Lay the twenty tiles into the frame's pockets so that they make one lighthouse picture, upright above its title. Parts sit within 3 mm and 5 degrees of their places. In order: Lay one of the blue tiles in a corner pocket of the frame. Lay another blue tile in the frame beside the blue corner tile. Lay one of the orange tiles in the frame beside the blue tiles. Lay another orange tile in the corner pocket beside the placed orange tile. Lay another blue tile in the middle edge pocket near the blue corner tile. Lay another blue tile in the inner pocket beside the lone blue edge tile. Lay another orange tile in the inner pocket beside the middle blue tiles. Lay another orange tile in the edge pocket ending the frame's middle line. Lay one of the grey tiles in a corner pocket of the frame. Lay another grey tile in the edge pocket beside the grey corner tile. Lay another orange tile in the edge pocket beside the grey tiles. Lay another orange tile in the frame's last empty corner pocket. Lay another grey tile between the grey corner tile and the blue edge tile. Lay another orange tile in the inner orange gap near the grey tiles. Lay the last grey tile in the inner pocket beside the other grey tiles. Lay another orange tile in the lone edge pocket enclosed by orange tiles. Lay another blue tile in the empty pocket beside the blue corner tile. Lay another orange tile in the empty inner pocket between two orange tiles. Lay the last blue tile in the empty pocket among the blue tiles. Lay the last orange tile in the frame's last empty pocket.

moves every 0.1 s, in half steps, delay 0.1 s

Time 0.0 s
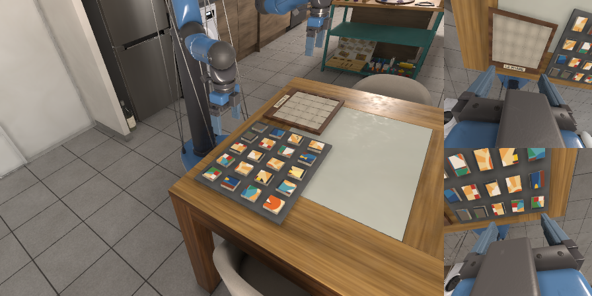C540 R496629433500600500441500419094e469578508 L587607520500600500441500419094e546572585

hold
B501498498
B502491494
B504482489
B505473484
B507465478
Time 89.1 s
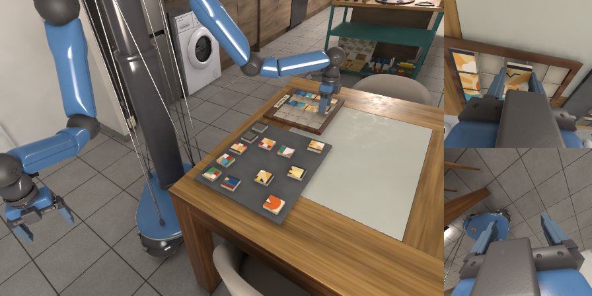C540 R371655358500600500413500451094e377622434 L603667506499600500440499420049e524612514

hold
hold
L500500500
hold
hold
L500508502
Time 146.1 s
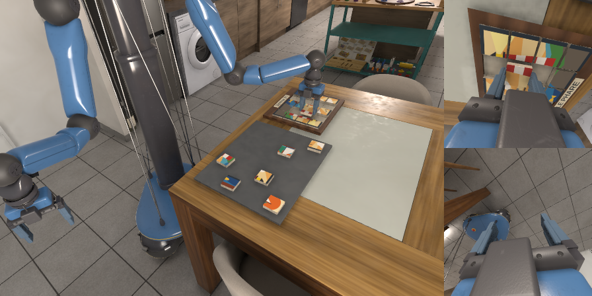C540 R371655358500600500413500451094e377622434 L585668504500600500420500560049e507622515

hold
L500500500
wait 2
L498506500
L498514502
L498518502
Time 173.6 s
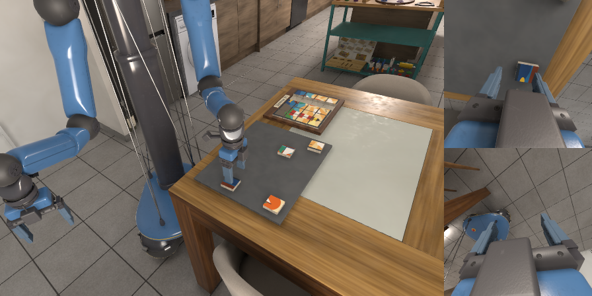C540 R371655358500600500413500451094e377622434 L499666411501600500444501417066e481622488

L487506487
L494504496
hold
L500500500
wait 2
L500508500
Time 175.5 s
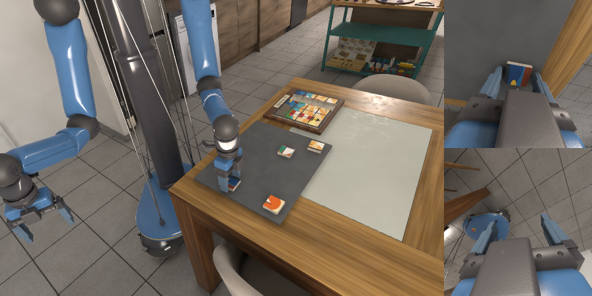C540 R371655358500600500413500451094e377622434 L496672408500600500445500417064e480621486

hold
hold
L502492504500500500496
L504482508
L513474519500494500500
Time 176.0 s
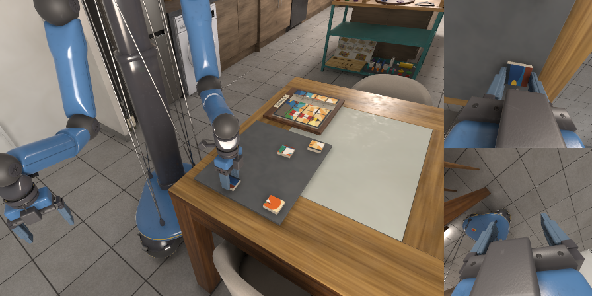C540 R371655358500600500413500451094e377622434 L496671409500600500445500417050e480621486

L524466539500486500500
L539470562500480500500
L552482584502474500500
L562492601502468500500
L567498607500466500500
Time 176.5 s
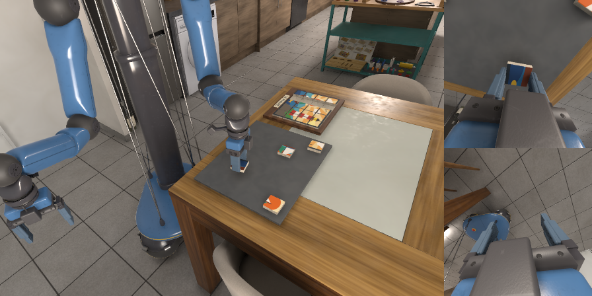C540 R371655358500600500413500451094e377622434 L506664425500600500460500408050e481625496

L569500609500464500500
L567500609502464500500
L567500609502464498500
L569502611502464498500
L569502611502464498500
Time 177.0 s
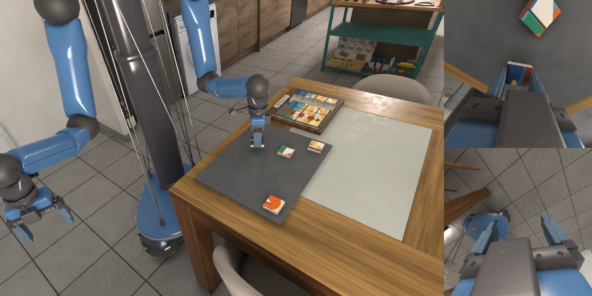C540 R371655358500600500413500451094e377622434 L525664455500600499494499400050e478628514

L569500609502464498500
L569500609502464500500
L571500609502464500500
L569500611502464498500
L571500611502464498500
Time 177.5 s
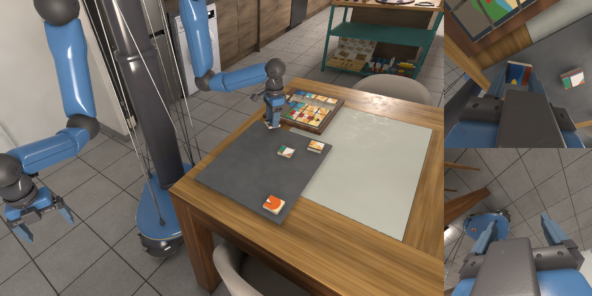C540 R371655358500600500413500451094e377622434 L544664485499600499528499404050e475628519

L571500611502464500500
L571500611502464500500
L571500611502464498500
L571500611502464498500
L569502607502466500500
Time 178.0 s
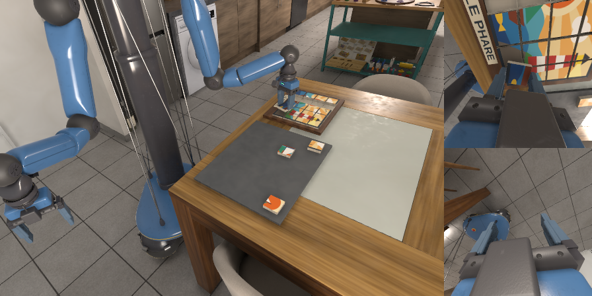C540 R371655358500600500413500451094e377622434 L563664516500600499559499419050e485627519

L567504605502468500500
L558506593502470498500
L547510572502476498500
L532512547502484500500
L517508525502492500500
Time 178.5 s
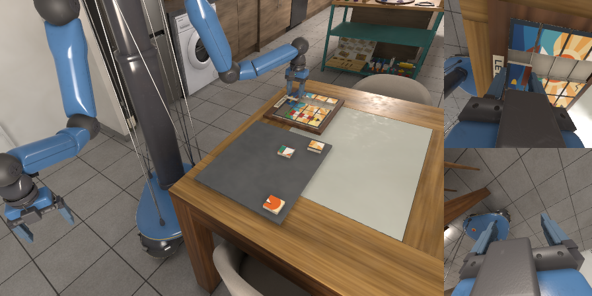C540 R371655358500600500413500451094e377622434 L578667540500600499579500438050e501624525

L508504510
L504502504
hold
hold
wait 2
L500504500
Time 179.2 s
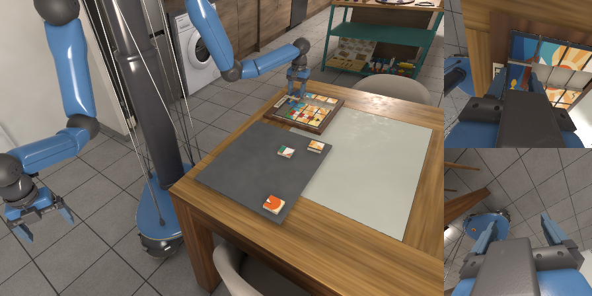C540 R371655358500600500413500451094e377622434 L580668542500600500580500440050e503623526

L498512500
L498514500
L500510500
L500508500
L500506500
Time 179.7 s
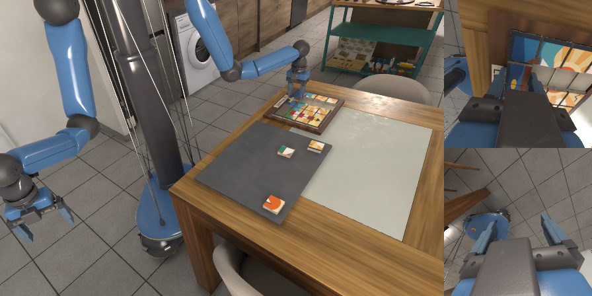C540 R371655358500600500413500451094e377622434 L580670542500600500580500440050e503623526

hold
hold
L500500500500500500517
hold
hold
hold
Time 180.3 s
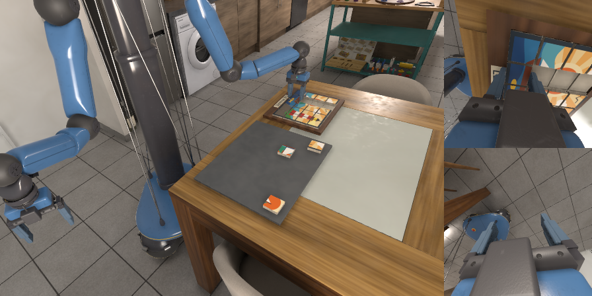C540 R371655358500600500413500451094e377622434 L580671542500600500580500440057e502623526

L498498500
L498490496
L497480488
L489472469
L482470447
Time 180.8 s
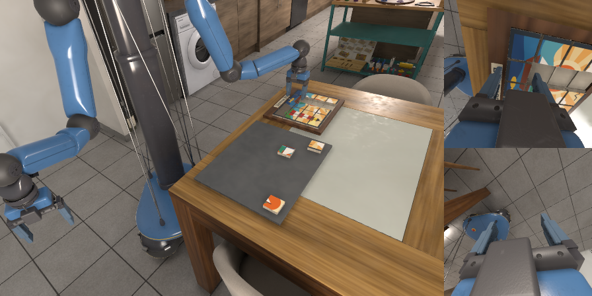C540 R371655358500600500413500451094e377622434 L579669541500600500580500440067e502623525

L473478421
L468490399
L465496386
L461498382
L461500382498500500500
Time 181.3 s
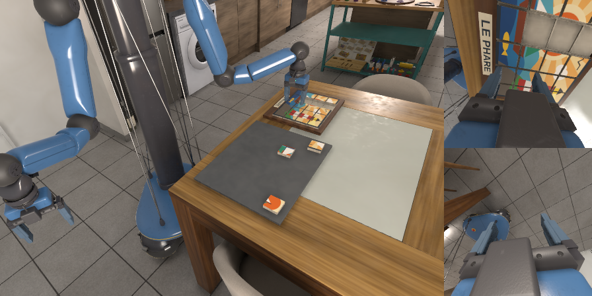C540 R371655358500600500413500451094e377622434 L572664518500600501580500440067e495625519

L463502380
L463500380
L463500380
L463500380
L463500380
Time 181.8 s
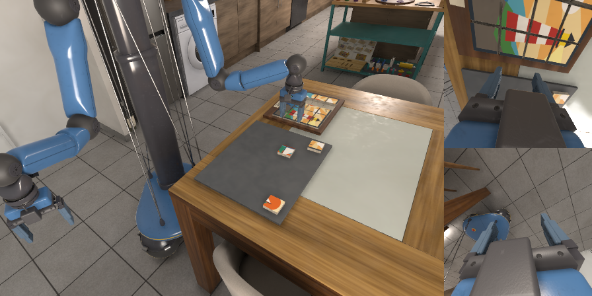C540 R371655358500600500413500451094e377622434 L561664485500600501580500440067e490626513

L461500380
L461500380498502500500
L463500380
L463498378
L463498378
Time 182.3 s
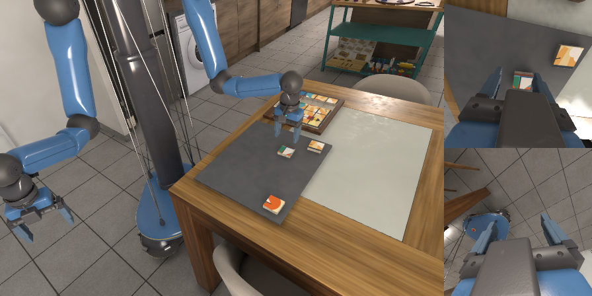C540 R371655358500600500413500451094e377622434 L551664452501600501579500439067e492624503

L463500378
L463500378
L463498378
L463498378
L463498380
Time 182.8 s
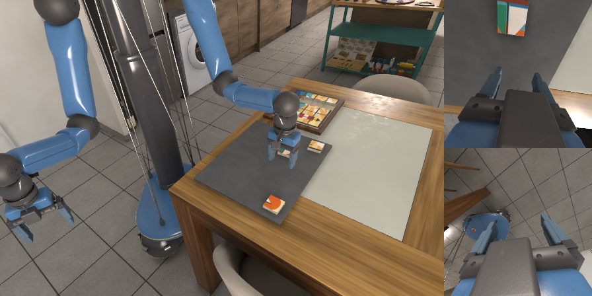C540 R371655358500600500413500451094e377622434 L540664418500600501579500439067e497617484

L465500384
L467504390
L472508411
L481510435
L490508460
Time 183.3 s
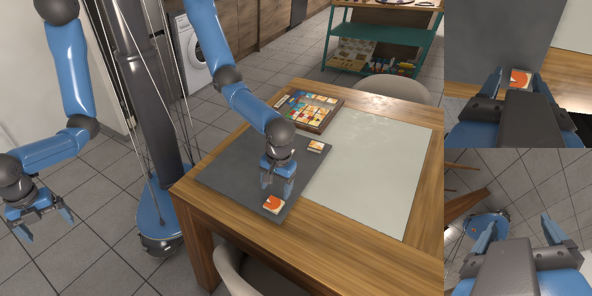C540 R371655358500600500413500451094e377622434 L531666389500600501579500439067e499602461

L497506480
L498504494
hold
hold
hold
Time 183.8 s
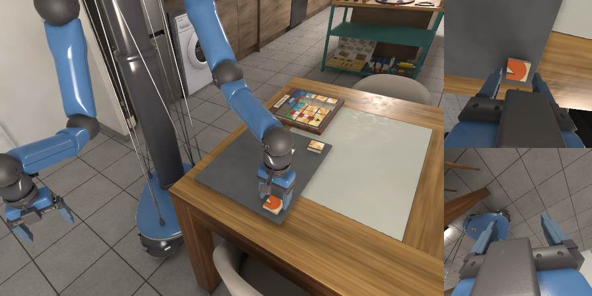C540 R371655358500600500413500451094e377622434 L529667383500600500579500439067e499597456

hold
L500508500
L500518502500502500500
L500520502
L500516502
L500512502
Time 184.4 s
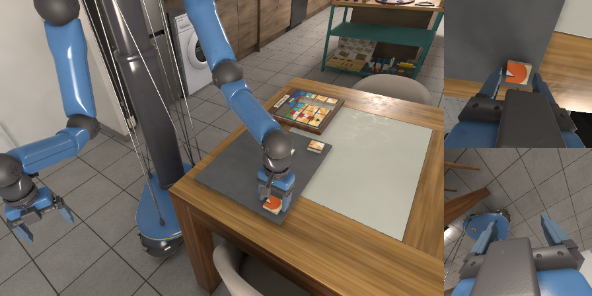C540 R371655358500600500413500451094e377622434 L529671383500600500579500438067e499596456

L500506500
hold
L500500500
hold
hold
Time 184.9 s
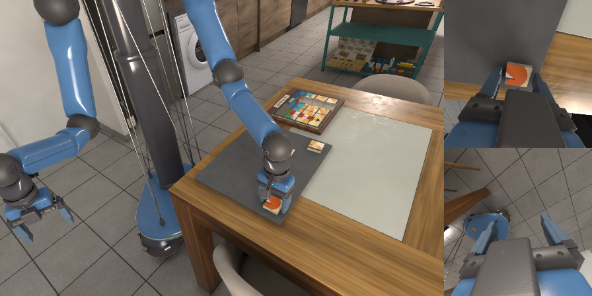C540 R371655358500600500413500451094e377622434 L529672383500600500579500438067e500596455

L500498500500500500480
hold
hold
hold
hold
hold
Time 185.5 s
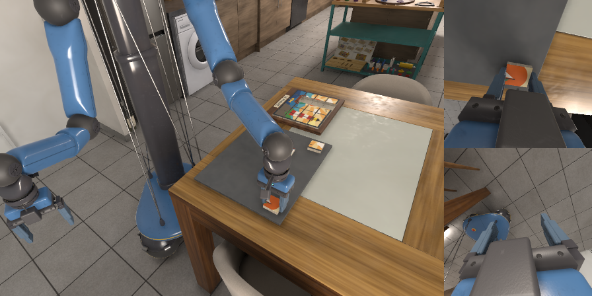C540 R371655358500600500413500451094e377622434 L529672383500600500579500438050e500596455

L500498502
L502488504500500500496
L505476512
L517468531
L528464553
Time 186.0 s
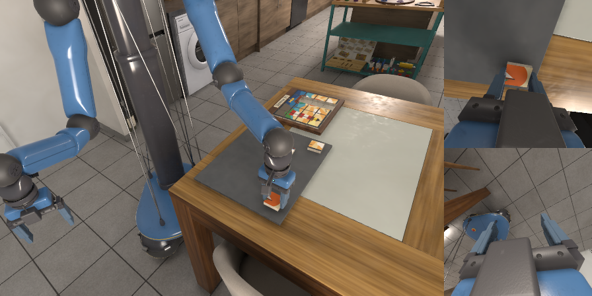C540 R371655358500600500413500451094e377622434 L530669385500600500579500438050e499598457

L541474580
L550488600
L557496613
L559500617502498500500
L559502617
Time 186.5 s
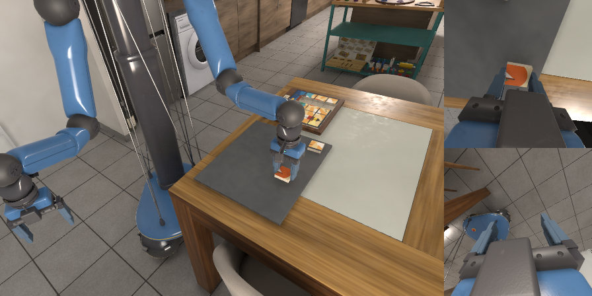C540 R371655358500600500413500451094e377622434 L543664410500600499579499439050e500612476

L561502619
L561500619
L561500619
L561500617
L559500617
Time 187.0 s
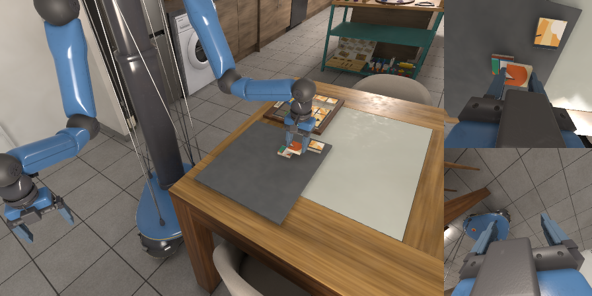C540 R371655358500600500413500451094e377622434 L559664443500600500579500439050e501620494

L559500619
L561500619
L561500617500498500500
L561500617
L561500617
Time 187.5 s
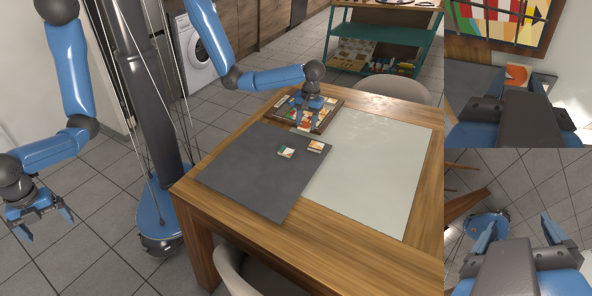C540 R371655358500600500413500451094e377622434 L576664475500600499580500440050e503622506

L561500617
L561500617
L561500617
L559504615
L555506607
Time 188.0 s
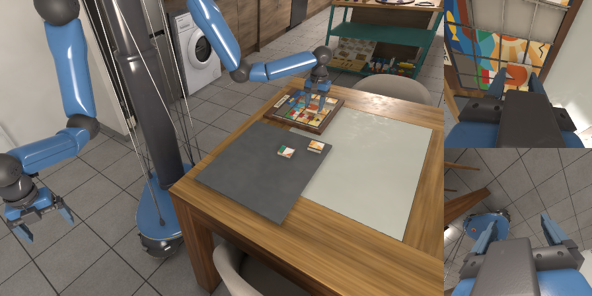C540 R371655358500600500413500451094e377622434 L592664507500600499580500440050e513619515

L546510588
L535512566
L520510537
L509508516
L504504506
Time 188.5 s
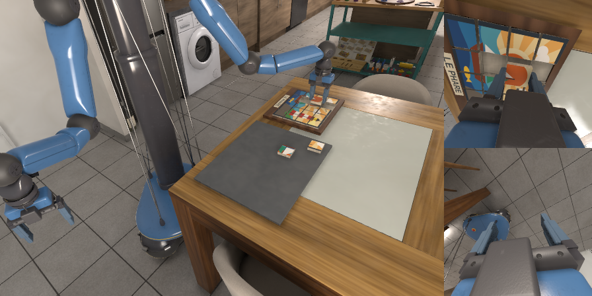C540 R371655358500600500413500451094e377622434 L602668526500600499580500440050e522614522

hold
hold
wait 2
L498506502
L498514502
L498518502
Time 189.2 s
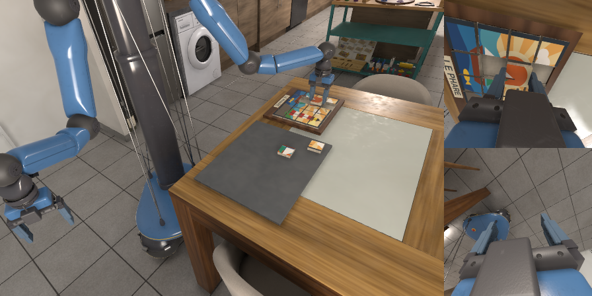C540 R371655358500600500413500451094e377622434 L602669526500600500580500440050e522614522

L500516500
L500510500
L500506500
hold
hold
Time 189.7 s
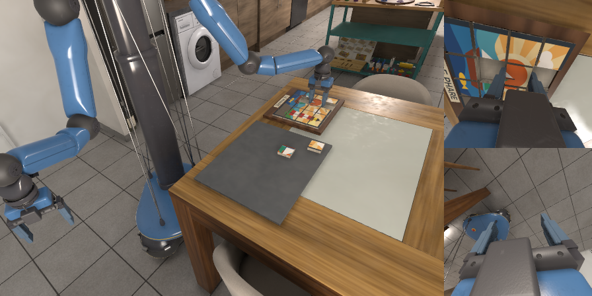C540 R371655358500600500413500451094e377622434 L602672526500600500580500440050e522614522

L500500500500500500517
hold
hold
hold
hold
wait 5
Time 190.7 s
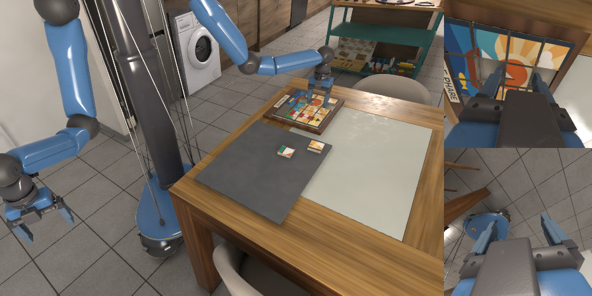C540 R371655358500600500413500451094e377622434 L602673526500600500580500440067e522614522

L500498500
L498488498500502500500
L492476490500506500500
L481468471500514500500
L470466453500524500500
L455474430500538500500
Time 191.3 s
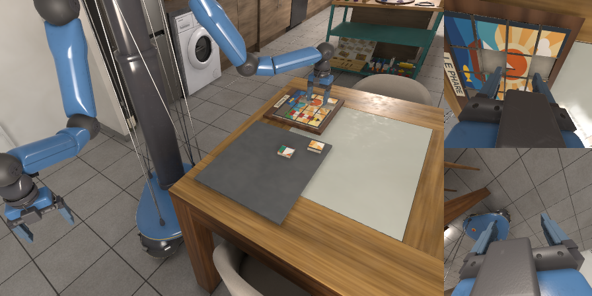C540 R371655358500600500413500451094e377622434 L599667522500600500575500433067e520615521

L444488411500548500500
L438496401500552502500
L434500397500554502500
L434500397500556500500
L434500397500556500500
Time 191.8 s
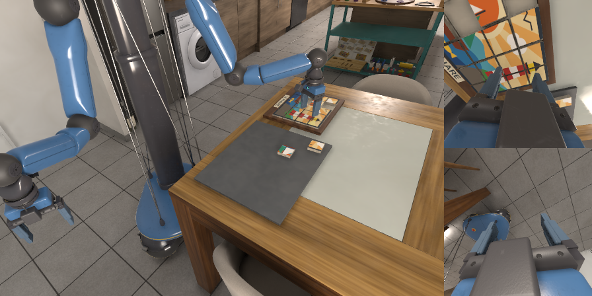C540 R371655358500600500413500451094e377622434 L583664496500600500536500407067e507621513

L435500395500556502500
L435500395500556502500
L435502397498556502500
L434502397498556500500
L436504399498554500500
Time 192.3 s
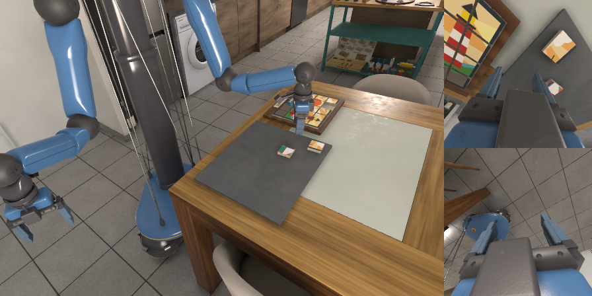C540 R371655358500600500413500451094e377622434 L564664467500600500482500402067e498624507

L442506405500550502500
L453510422500542502500
L467512442498532500500
L479512467498518500500
L491508484498508500500
